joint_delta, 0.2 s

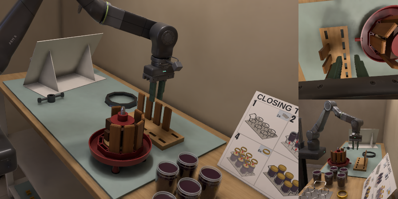R joints 20 47 58 0 75 70, 617 -274 201, -1 0 -100, -100 0 1, 28. Torso joints 520. Base. Camera -44 -929 600, 63 66 -40, 75 -66 10

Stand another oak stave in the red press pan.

R480558415501524520500 B500500500
